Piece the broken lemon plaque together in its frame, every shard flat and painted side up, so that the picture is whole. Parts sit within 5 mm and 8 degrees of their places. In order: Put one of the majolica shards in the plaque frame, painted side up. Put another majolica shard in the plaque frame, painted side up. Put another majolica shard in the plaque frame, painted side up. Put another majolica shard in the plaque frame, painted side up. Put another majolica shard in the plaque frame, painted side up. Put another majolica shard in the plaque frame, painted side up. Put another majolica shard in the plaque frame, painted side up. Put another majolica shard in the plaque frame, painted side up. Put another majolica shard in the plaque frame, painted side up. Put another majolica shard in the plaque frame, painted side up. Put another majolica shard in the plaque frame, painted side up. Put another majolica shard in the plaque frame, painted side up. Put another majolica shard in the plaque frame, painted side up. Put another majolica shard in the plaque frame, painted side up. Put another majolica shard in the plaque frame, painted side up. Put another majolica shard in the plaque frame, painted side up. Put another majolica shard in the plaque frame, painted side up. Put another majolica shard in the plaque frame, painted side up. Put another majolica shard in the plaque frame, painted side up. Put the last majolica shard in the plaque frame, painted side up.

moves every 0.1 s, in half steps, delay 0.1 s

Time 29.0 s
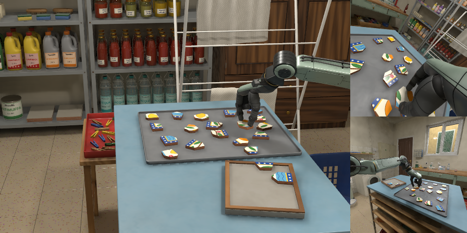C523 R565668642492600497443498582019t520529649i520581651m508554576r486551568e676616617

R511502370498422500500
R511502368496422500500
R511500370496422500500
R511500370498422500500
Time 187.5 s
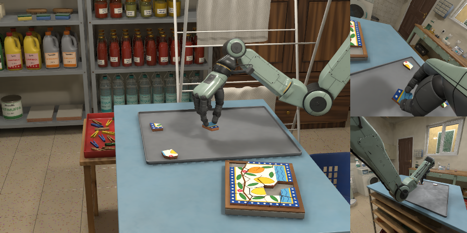C523 R535668638504600494421499439009t519536649i522573651m508554576r487552568e628654656

R565500384498460498500
R565500382498460498500
R565500382498460498500
R563500382500460498500
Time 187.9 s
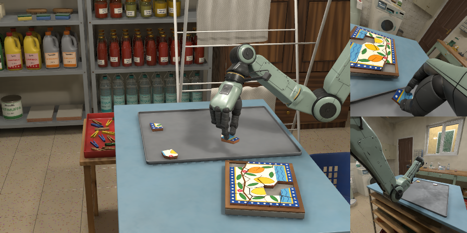C523 R549668613506600495443500418009t519536649i522573651m508554576r487552568e632656648

R563500382500460498500
R563500382498458498500
R565500382498458498500
R565498382498460498500
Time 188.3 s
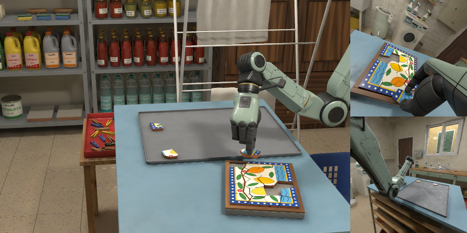C523 R564669588508600499471501404009t519536649i522573651m508554576r487552568e634656639

R563500384498462498500
R555504399498466500500
R546508417498472500500
R533512441498480498500
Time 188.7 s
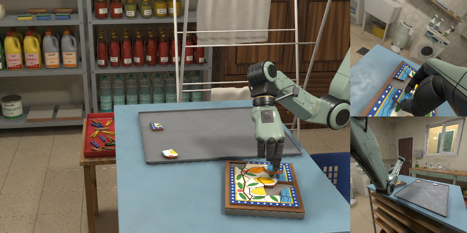C523 R577669564508600501499501400009t519536649i522573651m508554576r487552568e633654629

R519514464498488498500
R508508484496494500500
R504502496
R502500500
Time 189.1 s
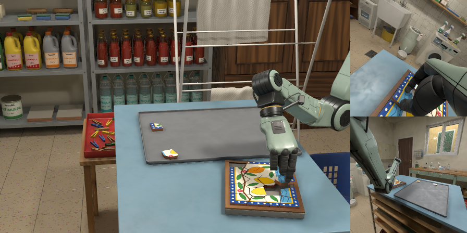C523 R582672555509600501510501400009t519536649i522573651m508554576r487552568e634654625

R500500500
hold
R498502500500504496500
R496502500500508492500
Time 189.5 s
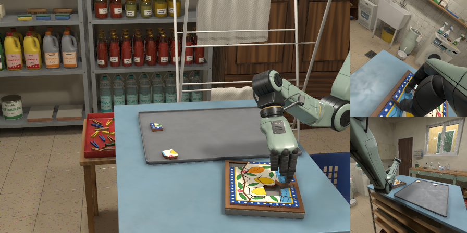C523 R582672555509600501509500400009t519536649i522573651m508554576r487552568e634654625

R496502500
R498504500
R500508500500502500500
R502510500
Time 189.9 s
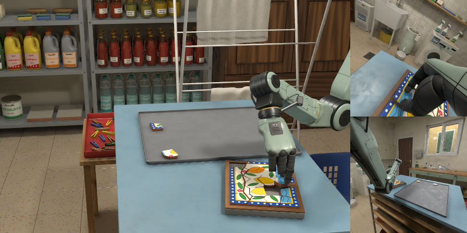C523 R582673555512599500506500400009t519536649i522573651m508554576r487552568e634654625

R500510500
R500512500
R502510502
R502508502
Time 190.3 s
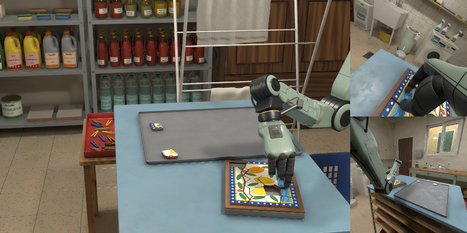C523 R582675555512599500505500400009t519536649i522573651m508554576r487552568e634654626

hold
hold
hold
Rt502518495i502483494m500500501
Rt501511498i501491497m500498504r500498505
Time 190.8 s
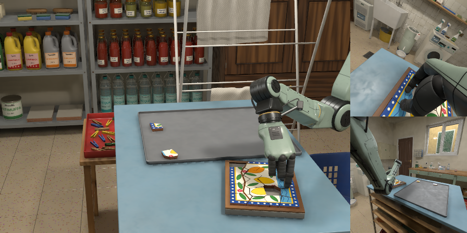C523 R582676555512599500505500400009t519536649i522573651m508554576r487552568e635655626

Rt501503499i500500499m500500507r500497509
Rt500501500i499503500m500499508r499499508
Ri499503500r500499507
Rm500500503
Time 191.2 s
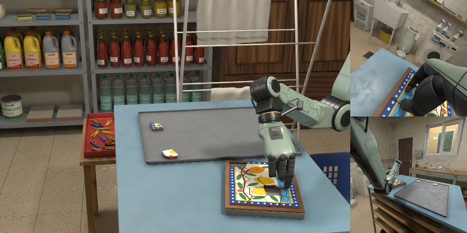C523 R582676555512599500505500400009t520536649i521575650m508553583r487549576e635655626

R500494500m499500503
R500482500
R496472502500504500500t500497500i500502500m500500503
R488472508500512500500t500493500i499505500m500500503
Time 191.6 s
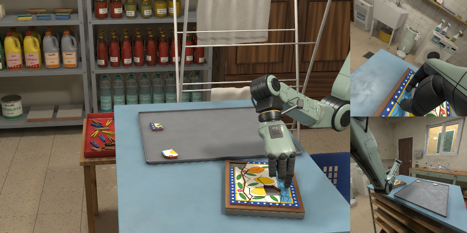C523 R582674555512599500505499400009t519536649i520577650m508552587r487549580e634654626

R473480521500526500500t500492500i499507500
R457490531500542500500
R441498544502558500500
R425502554502572500500
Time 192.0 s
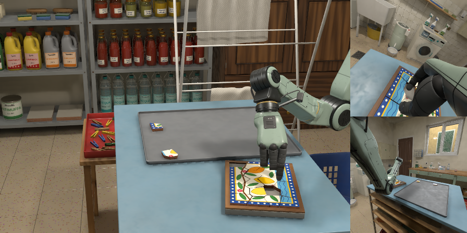C523 R576670559512599498486499401020t519529649i520584650m508552590r487549580e634655628

R417500558500580502500t500499500
R417500558500582502500
R417500558502582502500
R417500558504582504500
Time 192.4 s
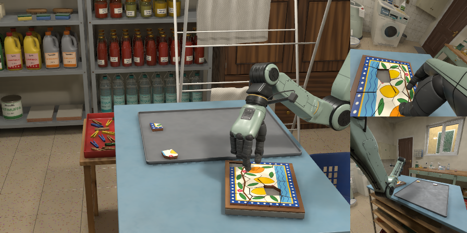C523 R559670570510599492434500425021t519528649i520584650m508552590r487549580e637657633

R415500558504584504500
R415500556502582502500
R415500556502582502500
R417500556504582502500
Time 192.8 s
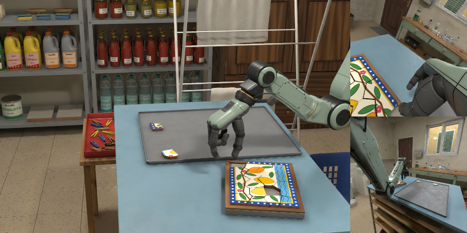C523 R540670583504599488402501478022t519528649i520584650m508552590r487549580e634656632

R417500556506582502500
R417500556506584502500
R421498552504578502500
R429498546504568502500
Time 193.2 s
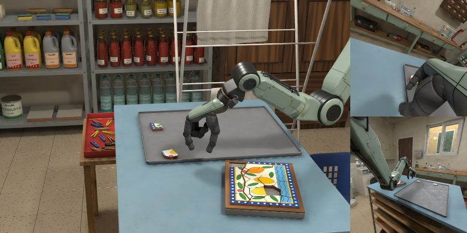C523 R521670596497599490408501540022t519528649i520584650m508552590r487549580e623649627

R437500542504564500500
R445504537502556500500
R451510533502550500500
R459514527502542500500
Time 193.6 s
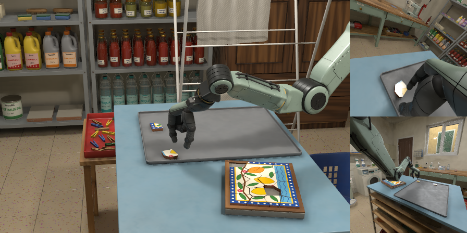C523 R507670605494600493438501578022t519528649i520584650m508552590r487549580e609636621

R468514519502530502500
R482512512502518502500
R494506506
hold
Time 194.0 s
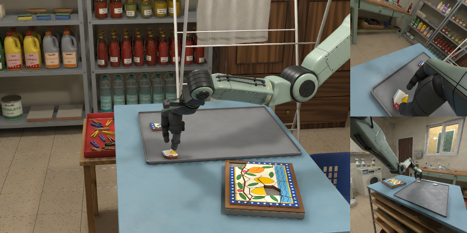C523 R500674610492600496458500591022t519528649i520584650m508552590r487549580e600626619

R500500500500500500500
hold
hold
R502510500
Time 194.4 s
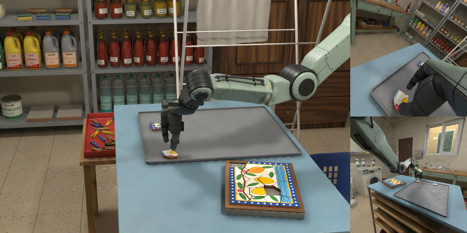C523 R499674610492600496459500591022t519528649i520584650m508552590r487549580e599625619

R502520500
R502524500502500500500
R500524500
R500520500
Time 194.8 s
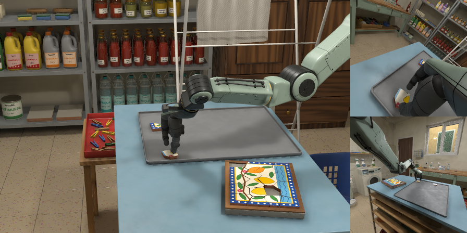C523 R500677610492600497459500591022t519528649i520584650m508552590r487549580e600626619

R500514500t500503500i500496500
R500508500t500506500i501493500
Ri501493500
R502502500t500506500i501492500
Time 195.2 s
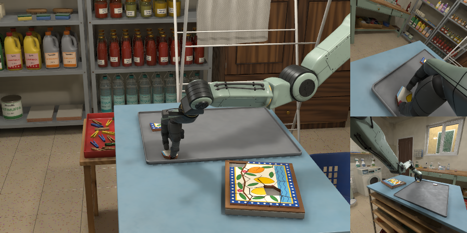C523 R499681610492600497459499591019t519529649i520582651m508552590r487549580e600626619

R500506500t500506500i500493500
R500506500t500501499i500496499
Rt501508498i501490497m500500498r500500499
Rt502515496i503484495m500499496r500500496
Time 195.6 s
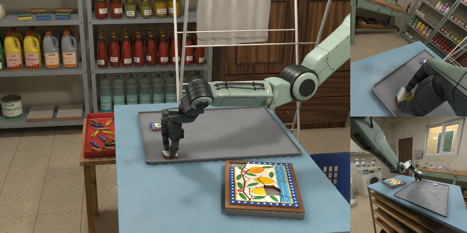C523 R499680610492600497459499591014t519532649i520578651m508552590r487549580e600626619

Rt502520494i503480493
Rm500500496r500500496
Rt502520495m500500496r500500497
R502502500m500500496r500500497
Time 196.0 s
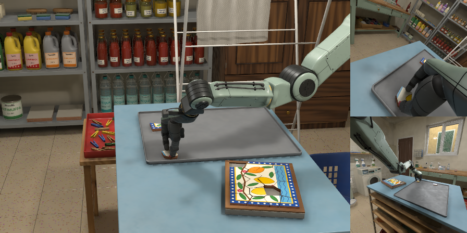C523 R499680610492600497459499591014t519532649i520578651m508552586r487549576e600626619

R502488500m500500496r500500497
R502474498m500500496r500501497
R508464492500492500500
R518462486500482500500m500500497r500501497
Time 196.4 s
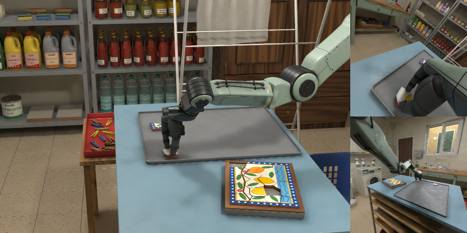C523 R500678610492600497459499591014t519531649i520577650m508552580r487549572e600626619

R529468475500468500500
R539472467500458500500m500501498r500501498
R547480459500450500500
R557488451500440500500m500502499r499502499
